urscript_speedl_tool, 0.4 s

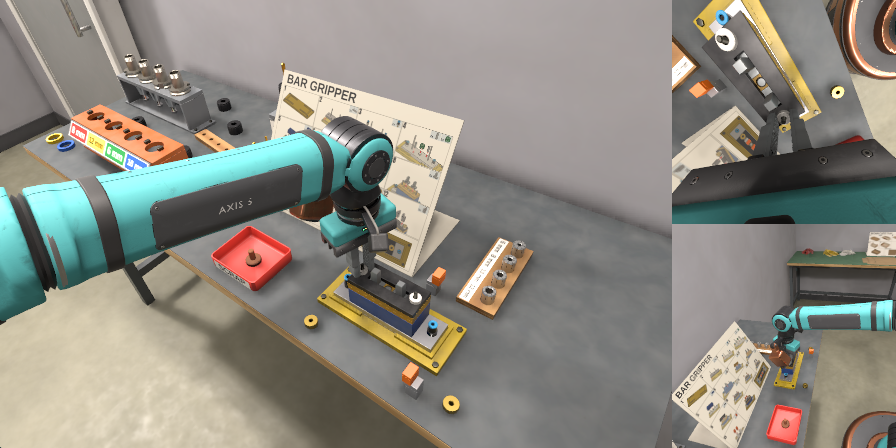R -5 563 498, 0 100 0, -86 0 -51, 17. Camera 666, -6 68 73, 100 9 0

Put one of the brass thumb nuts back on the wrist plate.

speedl(in_tool([0.001, 0.000, 0.001, 0.00, 0.00, 0.00]), a=5)
rq_move(181)
